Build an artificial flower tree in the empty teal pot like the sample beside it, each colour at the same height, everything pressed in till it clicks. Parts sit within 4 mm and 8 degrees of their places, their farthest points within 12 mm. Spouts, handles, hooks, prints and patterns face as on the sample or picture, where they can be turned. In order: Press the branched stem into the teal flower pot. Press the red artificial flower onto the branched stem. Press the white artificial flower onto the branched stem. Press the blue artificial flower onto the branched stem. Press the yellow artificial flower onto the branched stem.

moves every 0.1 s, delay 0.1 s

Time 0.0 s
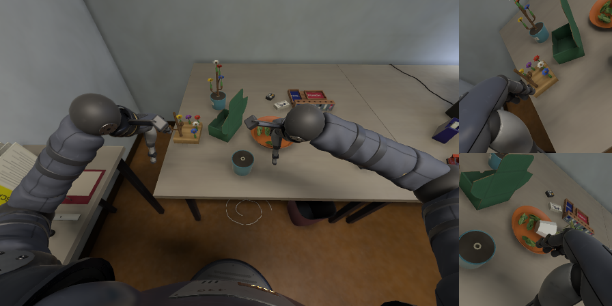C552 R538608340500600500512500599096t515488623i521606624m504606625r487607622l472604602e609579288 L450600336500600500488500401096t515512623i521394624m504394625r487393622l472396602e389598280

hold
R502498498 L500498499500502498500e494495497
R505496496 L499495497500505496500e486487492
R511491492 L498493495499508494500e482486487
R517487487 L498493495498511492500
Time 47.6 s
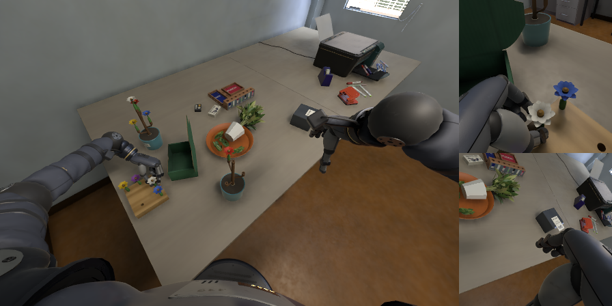C552 R561590322500600500512500599096t515488623i521606624m504606625r487607622l472604602e629569268 L425660335513584447403500476002t515467625i516443626m507456574r490460566l479461560e389592286

Lt501496499i501506498m500500499
Lt501491496i502511495m500500497r500500497l501500498
Lt501486495i502515494l501500497
Li502513495m500500497r500500497
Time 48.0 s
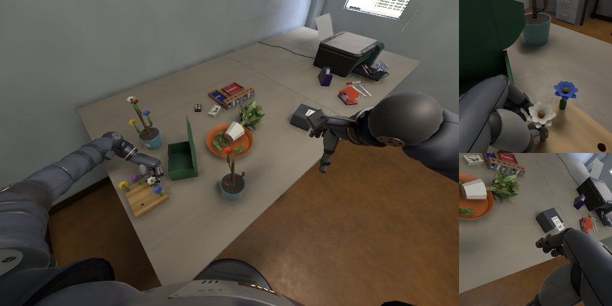C552 R561590322500600500512500599096t515488623i521606624m504606625r487607622l472604602e629569268 L425660335513584447403500476000t515466624i516445625m507456572r490460564l479461558e389592286

Lt501485495i502513495m500500497r500500497l501500497
Lm500500497r500500497
Lt502486496m500500497r500500497l501500497
L500499500
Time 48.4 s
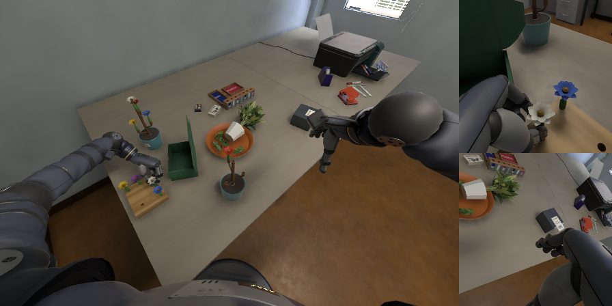C552 R561590322500600500512500599096t515488623i521606624m504606625r487607622l472604602e629569268 L425660335513584447403500476000t515465624i516445625m507456569r490460561l480461555e389592286

L500494500t502487496m500500497r500499497l500500498
L500487500
L500477503
L502467504m500500497r499499498l500499499
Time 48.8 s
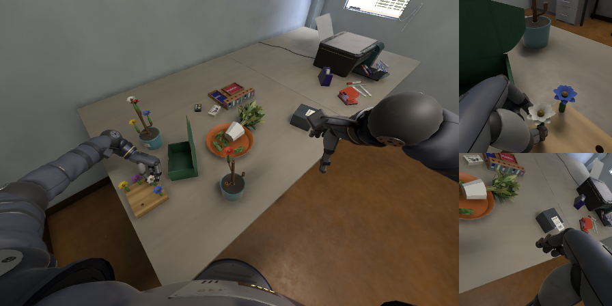C552 R561590322500600500512500599096t515488623i521606624m504606625r487607622l472604602e629569268 L425655336513584447403500476000t515465624i516445625m507456566r491459558l479461553e387590285

L509458502500499500500
L518454497
L524453491500498500500m500499499r500499499l500499499
L528455486500497500500e485482490
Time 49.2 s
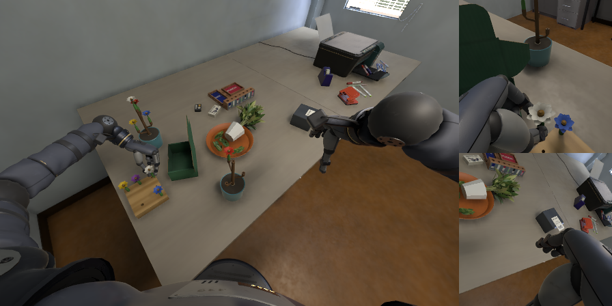C552 R561590322500600500512500599096t515488623i521606624m504606625r487607622l472604602e629569268 L432636335513584448403500475000t515465624i516445625m507456563r490458557l479460552e381584282

L531458483499497499500e487482491
L533460483499497499500
L536462485499497499500
L538464487500497500500
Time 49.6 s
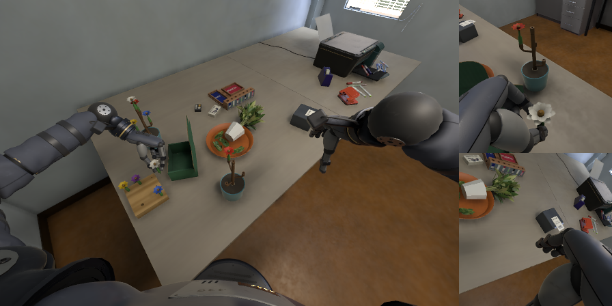C552 R561590322500600500512500599096t515488623i521606624m504606625r487607622l472604602e629569268 L446619328516584448404500471000t515465624i516445625m507455563r490458556l478459551e377578280

L542467490500497500500
L545470493500496499500
L547474499500496499500
L547477506500497500500
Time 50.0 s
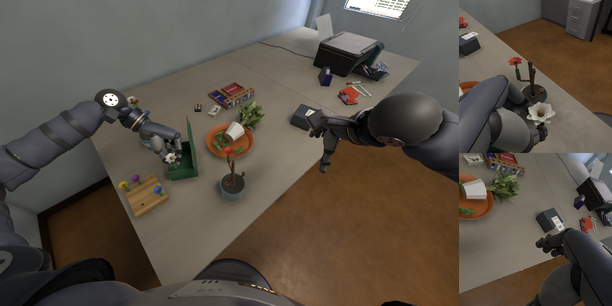C552 R561590322500600500512500599096t515488623i521606624m504606625r487607622l472604602e629569268 L465606325519584449406500466000t515465624i516445625m507455563r490458556l478459551e380578285

L549481512499497500500e527504534
L550485516499497500500
L550490517500497500500
L549494515501497499500
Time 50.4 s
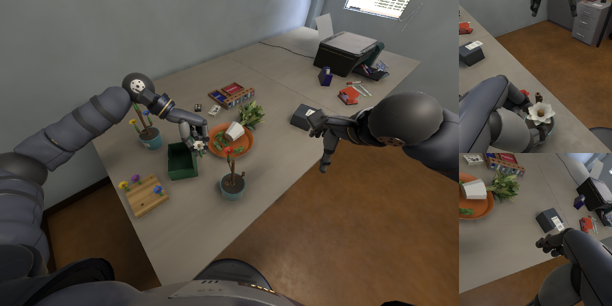C552 R561590322500600500512500599096t515488623i521606624m504606625r487607622l472604602e629569268 L486599331520584449407499463000t515465624i516445625m507455563r490458556l478459551e394580300

L545499510501497499500
L539505504
L528512498500499500500
L517518495
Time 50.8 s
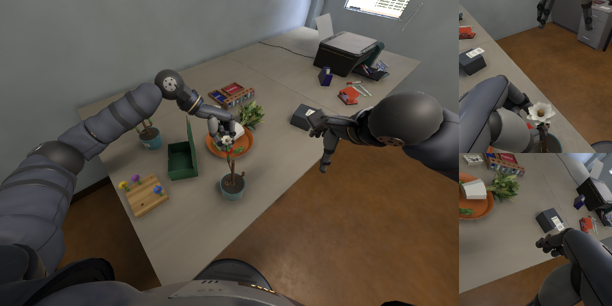C552 R561590322500600500512500599096t515488623i521606624m504606625r487607622l472604602e629569268 L503601333522584450408500460000t515465624i516445625m507455563r490458556l478459551e405583307

L507517495
L502512497
L500507499t501491497i502509497r500499499l500499499
Lt501494498i501506498r500499500l500499500
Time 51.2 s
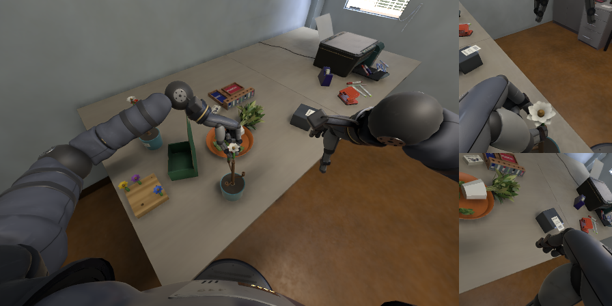C552 R561590322500600500512500599096t515488623i521606624m504606625r487607622l472604602e629569268 L505607332522584450408500460001t515465624i516445625m507455563r490458556l478459551e406586307

Lm500500501r500500501
Ll501500501
Li501506498m500501502
L499500500
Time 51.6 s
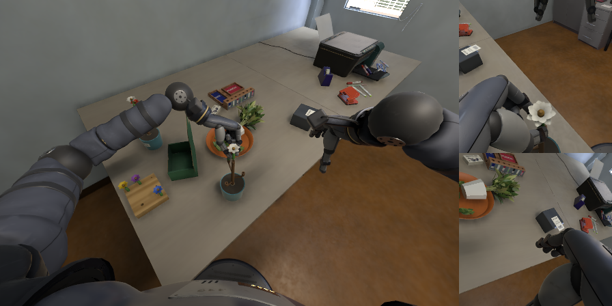C552 R561590322500600500512500599096t515488623i521606624m504606625r487607622l472604602e629569268 L505607332522584450408500460001t515466624i516444626m507455565r490458557l479458552e406586307

L499502500
L500503500
L500504500
L500505500
L500505499
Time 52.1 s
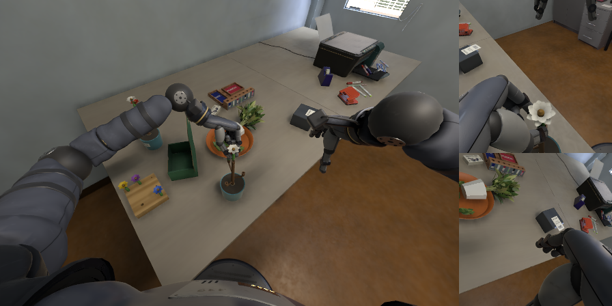C552 R561590322500600500512500599096t515488623i521606624m504606625r487607622l472604602e629569268 L505608332522584450408500460001t515466624i516444626m507456565r490458557l479458552e406586306

L500504499
L500502500
hold
L500500500
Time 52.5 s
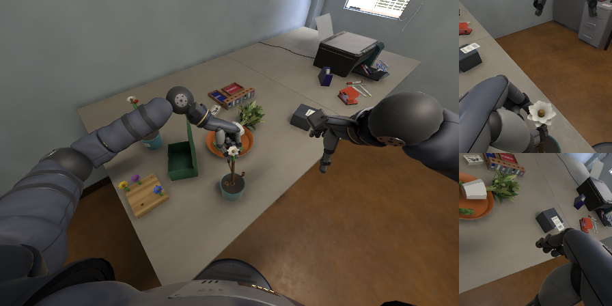C552 R561590322500600500512500599096t515488623i521606624m504606625r487607622l472604602e629569268 L505610332522584450408500460001t515466624i516444626m507456565r490458557l479458552e406587306

hold
Lt501490497i501510496r500500501l500501501
L500501500t501485495i502515494
L500502500m500499499r500500499l500500499
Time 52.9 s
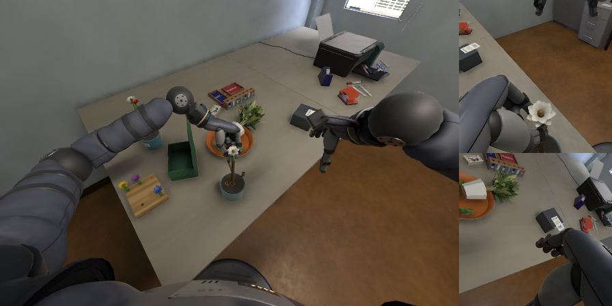C552 R561590322500600500512500599096t515488623i521606624m504606625r487607622l472604602e629569268 L505610332522584450408500460001t515466624i516445625m507456565r490458558l478459553e406587306

L501502500t502485495m500499498r499499499
L501501500i503515494r499499498
L500501500
L500502500
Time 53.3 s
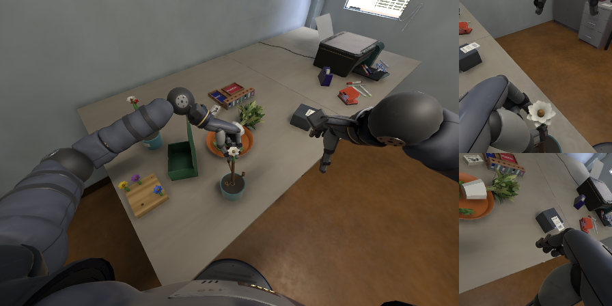C552 R561590322500600500512500599096t515488623i521606624m504606625r487607622l472604602e629569268 L505611332522584450408500460001t515465624i517445625m507455563r490457556l478459551e406587306

L500503500
L500505499
L500506499
L500506500t502482493i502518492
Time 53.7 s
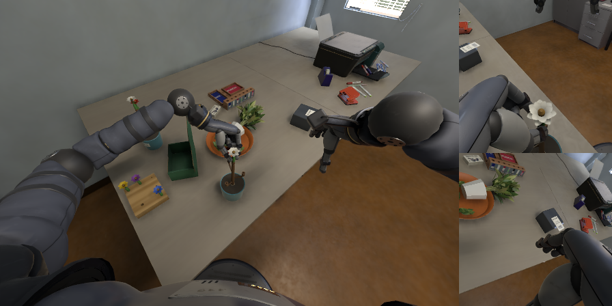C552 R561590322500600500512500599096t515488623i521606624m504606625r487607622l472604602e629569268 L505612332522584450408500460001t516465624i517445625m507455563r490457556l478459551e406588306

Lt502478492i503521491
L500505499t502475490i504524489
Lt503472488i505526487
Lt504469486i506529485
L500504499t502482494i503517493
L500502499t500499500i500502500
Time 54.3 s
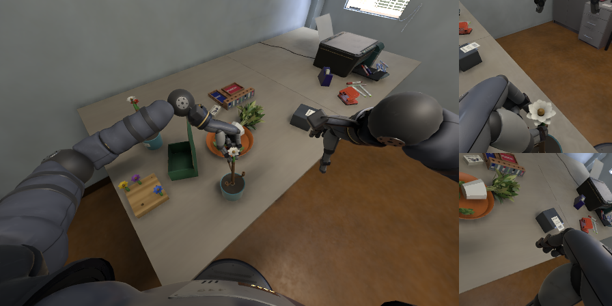C552 R561590322500600500512500599096t515488623i521606624m504606625r487607622l472604602e629569268 L505612333522584450408500460000t516465624i516446625m507455563r490457556l478459551e406588306

L500501499t500502500i500499500
L500500499t500503500i500498500
Lt500503499i499497499
Lt500507500i499491500m500500502r500501502l500501501
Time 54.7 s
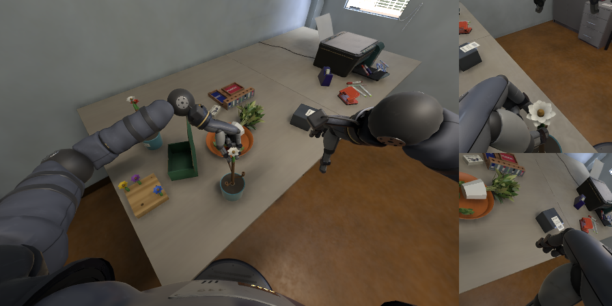C552 R561590322500600500512500599096t515488623i521606624m504606625r487607622l472604602e629568268 L505612332522584450408500460005t515469624i516443625m507455563r490457556l478459551e406588305

L499498502t500514500i499481499m500502504r500503503l500501503
L497493506t500510501i499485500m500503505r500502506
L494488512m499501506r500500504l501501505
L489484519m499500506r500500503
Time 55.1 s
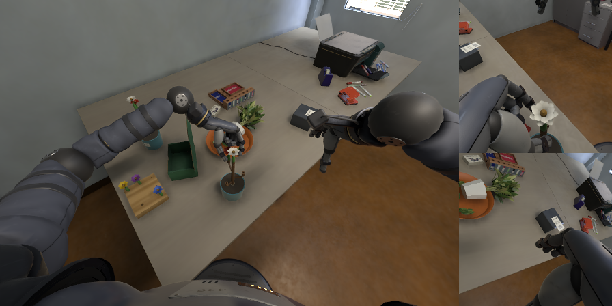C552 R561590322500600500512500599096t515488623i521606624m504606625r487607622l472604602e629568268 L504609335522584450408500460023t515480625i515426625m507457569r490459561l478460555e407586306

L481481520m500499505r500500502e494486503
L470480514500499500500m500500502r500500502l500500502
L460483503500498500500m500500502r500500502
L452487491500498500500r500500502l500500502
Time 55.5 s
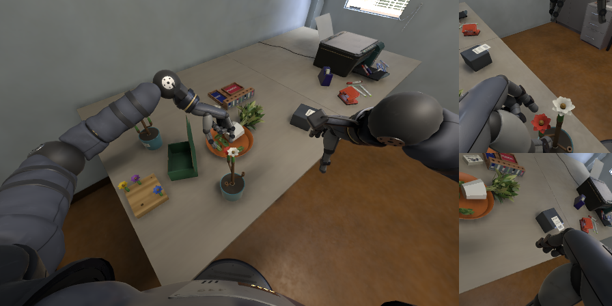C552 R561590322500600500512500599096t515488623i521606624m504606625r487607622l472604602e629569268 L492601340523584450409500459024t515480625i515426625m506457573r490459564l478461558e400581305

L448492485499497499500r500500502
L447498485498496499500l501500501
L447506488498496500500r500501501
L448513492499496500500e468489464
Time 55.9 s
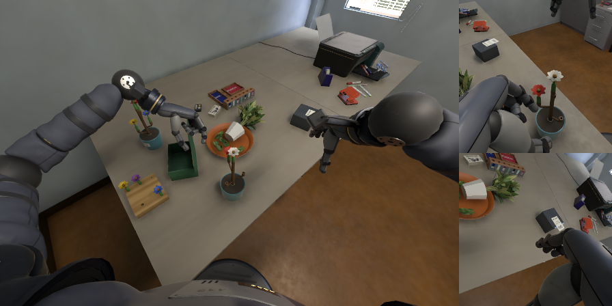C552 R561590322500600500512500599096t515488623i521606624m504606625r487607622l472604602e629569268 L470600335526583451412500453024t515480625i515426625m506457574r490459566l479461559e384578291

L450521495499496500500e474489467
L454528499498496499500e481493472
L458534502498496499500
L462540504499496500500
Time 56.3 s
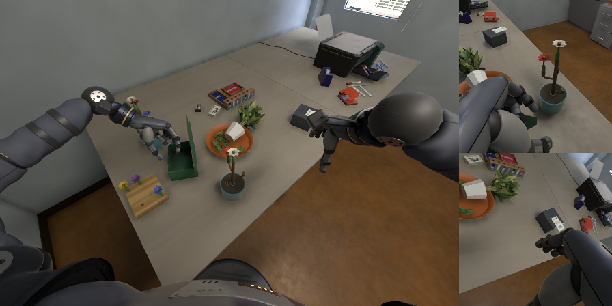C552 R561590322500600500512500599096t515488623i521606624m504606625r487607622l472604602e629569268 L450611334530582451415500448024t515480625i515426625m506457574r490460566l479461559e375575278

L465543505499496500500
L467545505499496500500
L470546504499496500500
L472547502499496499500
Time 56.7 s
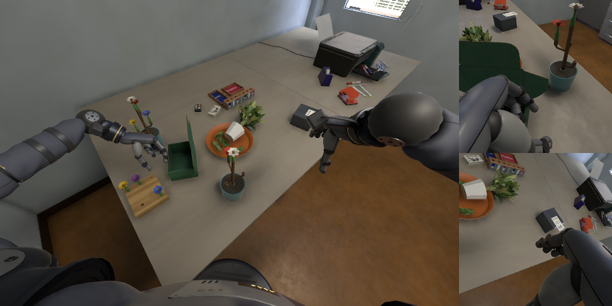C552 R561590322500600500512500599096t515488623i521606624m504606625r487607622l472604602e629569268 L436630336534581452418500443024t515480625i515426625m506457574r490460566l479461559e374578274

L475547501499496500500
L479545499500497500500
L486540497500498500500
L493533494e504510500
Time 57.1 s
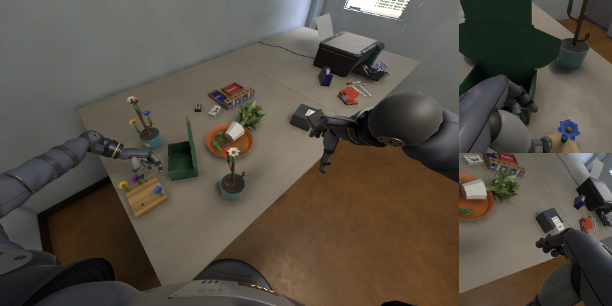C552 R561590322500600500512500599096t515488623i521606624m504606625r487607622l472604602e629569268 L427649336537580452421500439024t515480625i515426625m506457574r490460566l479461559e377585273

L499525493
L502516494
L503509496
hold
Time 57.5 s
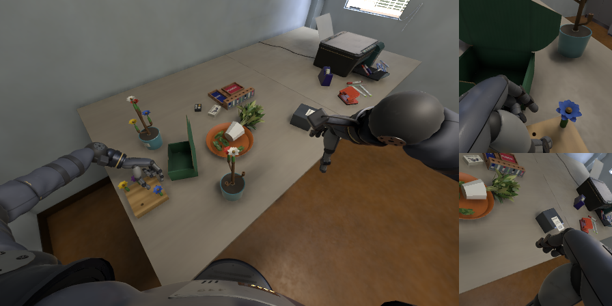C552 R561590322500600500512500599096t515488623i521606624m504606625r487607622l472604602e629568268 L427657333537580452421500439024t515480625i515426625m506457574r490460566l479461559e378588273

hold
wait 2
L503502495t500496500i500503500
L507504490t500494500i500504500
L511505485i500505500
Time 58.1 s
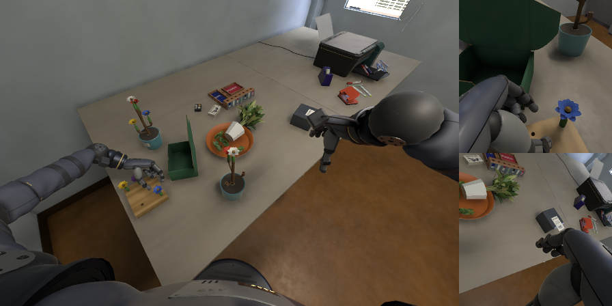C552 R561590322500600500512500599096t515488623i521606624m504606625r487607622l472604602e629568268 L428658332537580452421500439021t515478625i515427625m506457574r490460566l479461559e377587271

L513505484t500495500i500504500
L511505486t500495500i500504500
L507503490t500495500i500505500
L504502495t500495500
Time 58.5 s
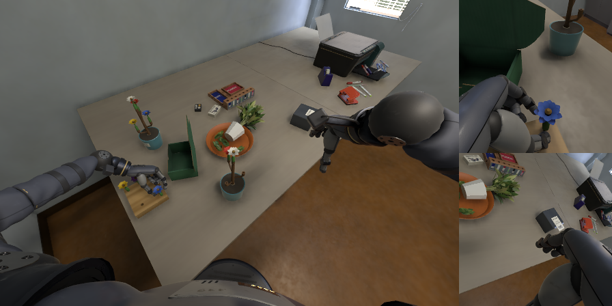C552 R561590322500600500512500599096t515488623i521606624m504606625r487607622l472604602e629568268 L432660326537580452421500439012t516472625i515432625m506457574r490460566l479461559e376587268

Lt499495500i500505500
Lt499495500i500505500
Lt499495500i500505500
Lt500495500i500505500
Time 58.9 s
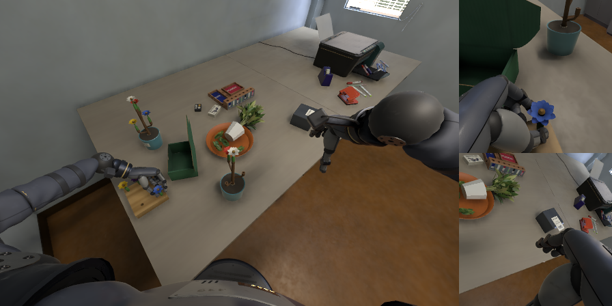C552 R561590322500600500512500599096t515488623i521606624m504606625r487607622l472604602e629568268 L433660325537580453421500439004t515466625i515437625m506457574r490460566l479461559e376587268

Lt500495500i500505500
Lt500499500
Lt501494498i501505498
Lt502488495i502510496m500500497r500500497l500500498
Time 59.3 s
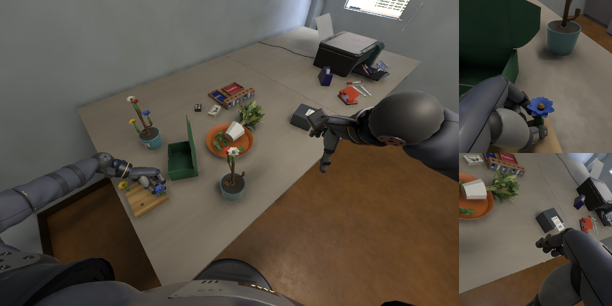C552 R561590322500600500512500599096t515488623i521606624m504606625r487607622l472604602e629568268 L433660325537580453421500439000t515464625i516441626m506457574r490460566l479461559e376587268

Lt502483494i502513495
Lt501485494m500500497r500500497l501500497
Lm500500497r500500497
Lm500500497l501499498
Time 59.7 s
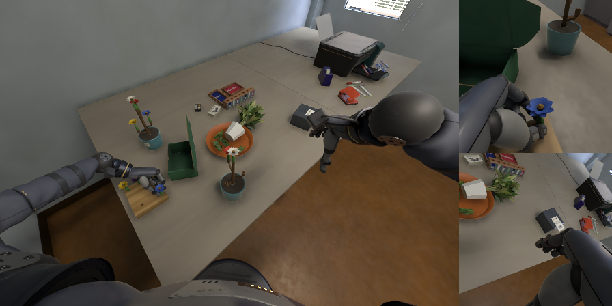C552 R561590322500600500512500599096t515488623i521606624m504606625r487607622l472604602e629568268 L433660325537580452421500439000t515462624i516442625m506457571r490460563l479461557e376587268

Li502513495m500500497r500500497l500500498
L500499500
L500494500m500500497r500499497l500500498
L501487501
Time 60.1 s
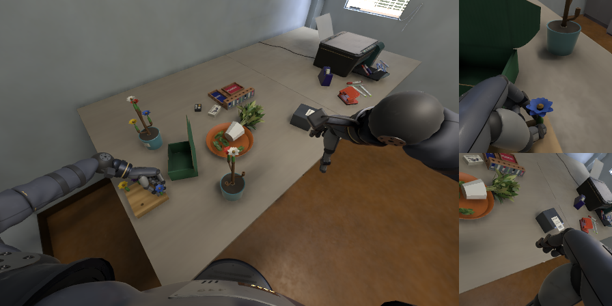C552 R561590322500600500512500599096t515488623i521606624m504606625r487607622l472604602e629568268 L433660325537580452421500439000t514462624i516442625m506456568r490460560l479460554e375586268

L500477504t502486496m500500497r500499498l500499498
L500468507
L504458511500501500500i502512496m500499497r500499498l500499498
L509453513500504500500
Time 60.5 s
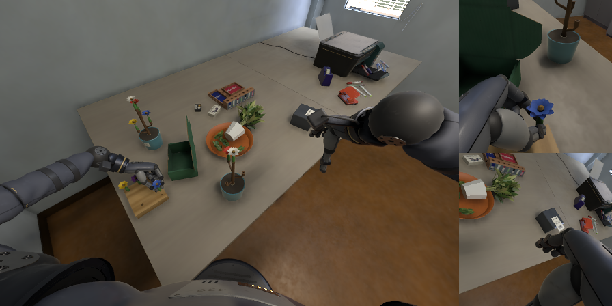C552 R561590322500600500512500599096t515488623i521606624m504606625r487607622l472604602e629568268 L433649327537580453421500439000t514462624i516442625m506456565r490459558l478459552e373581268

L515450514500507499500e502490515
L519451513500510499500t503487495r500498499l500499499
L522451511500513499500
L524452510500515498500
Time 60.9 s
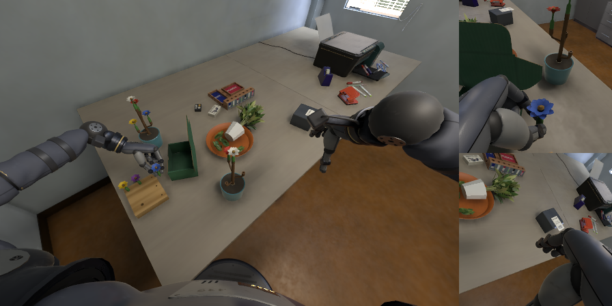C552 R561590322500600500512500599096t515488623i521606624m504606625r487607622l472604602e629568268 L440628333532580449414501449000t514461624i516442625m506455563r490458556l478458551e375579276

L526453510501515498500
L528454510501515499500
L530456508500516499500
L533457507500516498500e528495538
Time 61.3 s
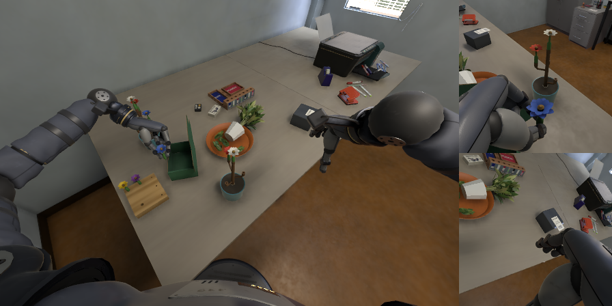C552 R561590322500600500512500599096t515488623i521606624m504606625r487607622l472604602e629568268 L451608337521580444405503469000t515461624i516442625m506455563r490457556l478458550e385579290

L538461506500515498500e531493537
L542466505500515499500e536493537
L547475504500515499500e542496536
L551483504500515498500e546496534
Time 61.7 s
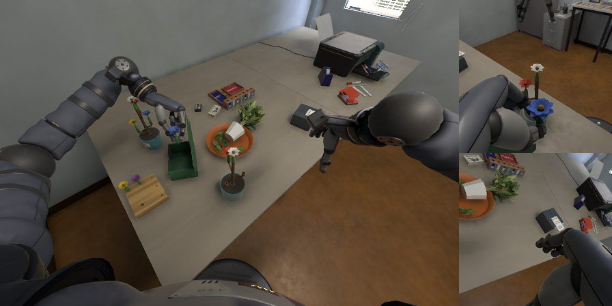C552 R561590322500600500512500599096t515488623i521606624m504606625r487607622l472604602e629568268 L467592339509580440400505492000t515461624i516442625m506455563r490457556l478458550e400577306

L554492505499515498500
L555498507500515498500
L555505507500515499500
L554510505500515499500
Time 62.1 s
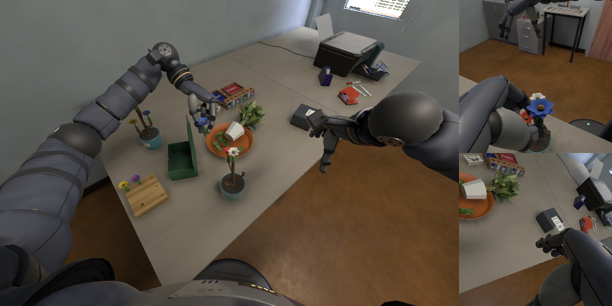C552 R561590322500600500512500599096t515488623i521606624m504606625r487607622l472604602e629568268 L489589341498579439401508514000t515461624i516442625m506455563r490457556l478458550e424575318

L550518501500515498500e558495513
L545527497500515498500e551492508
L535536490500514499500e540495504
L525542485500512499500e529505499
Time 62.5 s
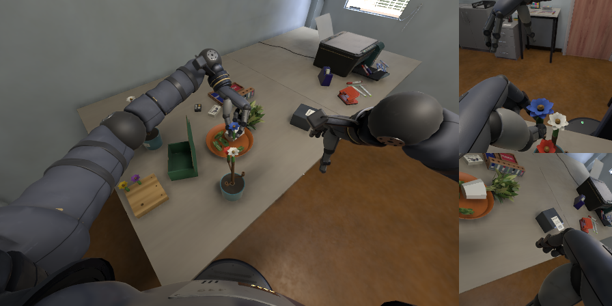C552 R561590322500600500512500599096t515488623i521606624m504606625r487607622l472604602e629568268 L509598341485579440407510536000t515461624i516442625m506455563r490457556l478458550e446572322

L514543481500508499500e512516495
L506539480500505499500
L501533483500503499500
L499527488
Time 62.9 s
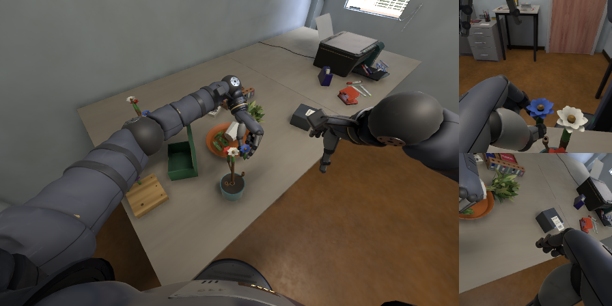C552 R561590322500600500512500599096t515488623i521606624m504606625r487607622l472604602e629569268 L515616334479579442412511546000t515461624i516442625m506455563r490457556l478458550e449580320

L498519493
L499512497
L499506499
L500502500
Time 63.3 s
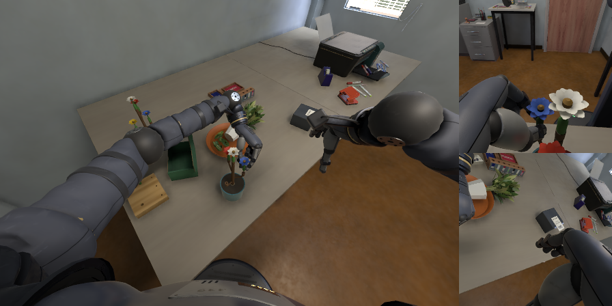C552 R561590322500600500512500599096t515488623i521606624m504606625r487607622l472604602e629569268 L514623331479579442412511547000t515462624i516442625m506455563r490457556l478458550e448584319

hold
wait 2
L499500500
L499502500
L500503500
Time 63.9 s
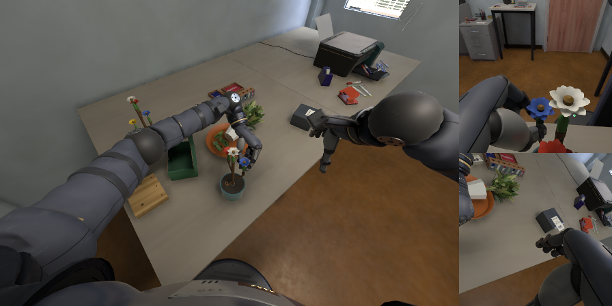C552 R561590322500600500512500599096t515488623i521606624m504606625r487607622l472604602e629569268 L514624331479579442412511547000t515462624i516441625m506455563r490457556l478458550e448584319

L500504500
L500505500
L500506500
L500504500t504486495
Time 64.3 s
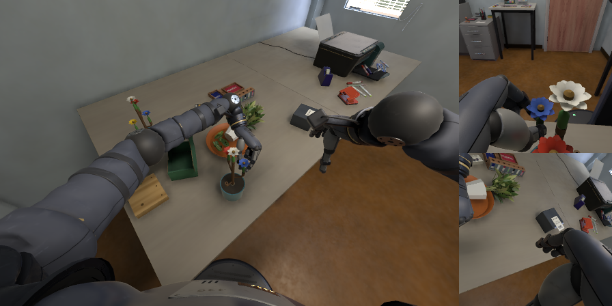C552 R561590322500600500512500599096t515488623i521606624m504606625r487607622l472604602e629569268 L514626331479579442412511547000t515462624i516441625m506455563r490457556l478458550e449584318

L500502500
hold
hold
L500501500
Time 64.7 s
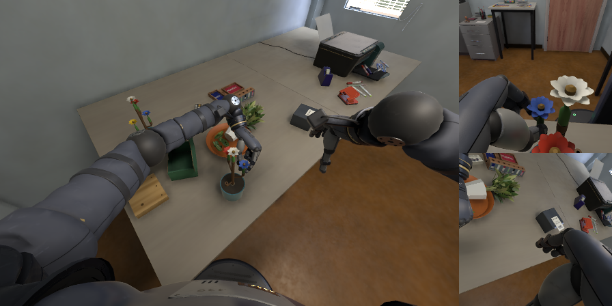C552 R561590322500600500512500599096t515488623i521606624m504606625r487607622l472604602e629569268 L514627331479579442412511547000t516462624i516441625m506455563r490457556l478458550e449585318

L500502500t503478491i504521491r499500501l501500501
L500503500t504469485i506530485
L500503499t504468484i505531484
L500504499t505468484i504531483
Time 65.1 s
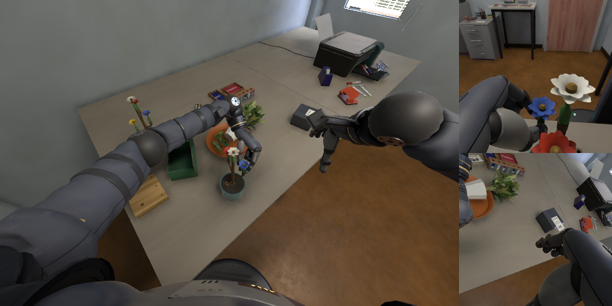C552 R561590322500600500512500599096t515488623i521606624m504606625r487607622l472604602e629569268 L514628331479579442412511547000t515462624i517442625m506455563r490457557l478458551e450585318

L500505500r500500499
L500506500
L500507499
hold
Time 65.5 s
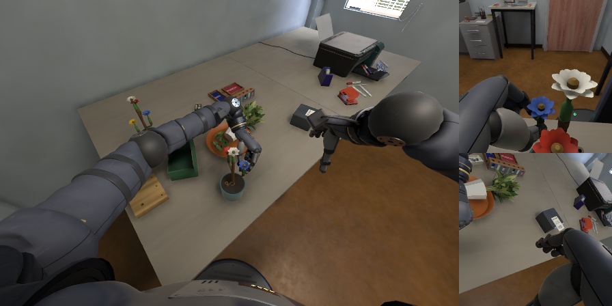C552 R561590322500600500512500599096t515488623i521606624m504606625r487607622l472604602e629569269 L514629331479579442412511547000t516461624i516442625m506455563r490457556l478458551e451585318

L499506499
hold
hold
L499503499t501483494i502516494
L499501499t499500500i500501500
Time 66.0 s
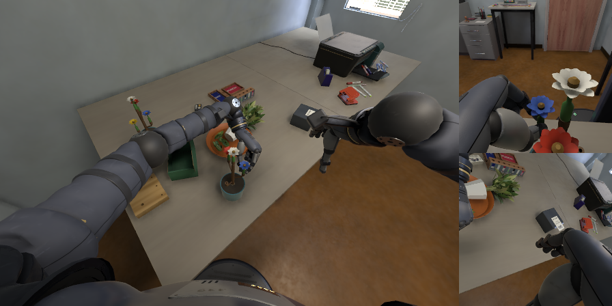C552 R561590322500600500512500599096t515488623i521606624m504606625r487607622l472604602e629569269 L515629331479579442412511547000t516462624i516442625m506455563r490457556l478458551e451585318

L499501499t500501500i500499500
L499501499t501502500i500498500
Lt501503500i500497500
L500500501t500510500i500492500m500500502r500501502l500501501
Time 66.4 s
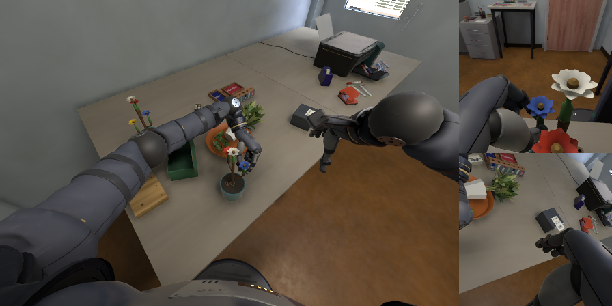C552 R561590322500600500512500599096t515488623i521606624m504606625r487607622l472604602e629568268 L514629331479579442412511547002t516465624i516439625m506455563r490457556l478458551e450586318

L502497505t499517500i499484500m500503504r500500504l501502505
L504493511t499514500i499489500m500501507r500501504l500501503
L504489519m500500506r501503504l501502504
L503484524501500500500m500499506r500502504l501502503
